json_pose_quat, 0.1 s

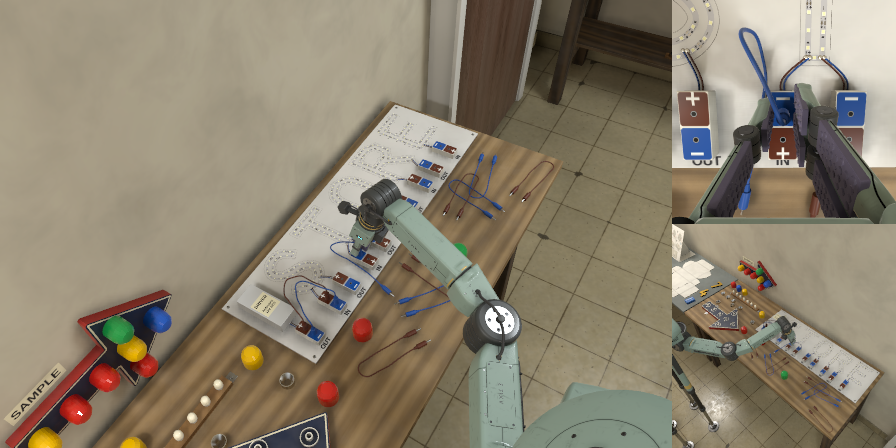R 781 -457 863, 31 -1 -95, 0 -100 1, 17. Base. Camera 240 278 2102, 40 -48 -78, -83 -55 -8
{"arm": {"position": [0.781, -0.457, 0.863], "rotation": [0.005, 0.988, 0.002, 0.155], "gripper": 0.017}, "base": [0.000, 0.000, 0.000]}

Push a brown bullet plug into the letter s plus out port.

{"arm": {"position": [0.772, -0.457, 0.880]}}
